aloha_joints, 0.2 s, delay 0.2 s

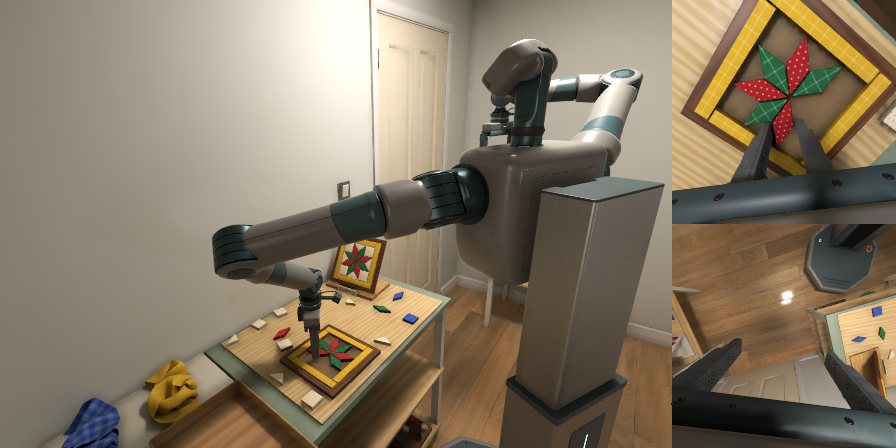R joints -26 122 39 110 120 -88 37, 489 -409 532, 0 0 -100, 0 100 0, 128. L joints 63 74 -108 116 59 -55 123, 383 442 36, 0 0 -100, -94 34 0, 38. Torso joints 841. Base. Camera -470 687 763, 88 -36 -32, -39 -92 -6
[1.101, 1.290, -1.893, 2.032, 1.034, -0.964, 2.154, 0.29, -0.449, 2.135, 0.676, 1.921, 2.094, -1.534, 0.650, 1.00, 0.841, 0.000, 0.000, 0.000]

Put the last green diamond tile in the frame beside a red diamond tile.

[1.119, 1.305, -1.883, 2.058, 1.048, -0.989, 2.145, 0.29, -0.449, 2.134, 0.676, 1.922, 2.093, -1.534, 0.651, 1.00, 0.841, 0.000, 0.000, 0.000]
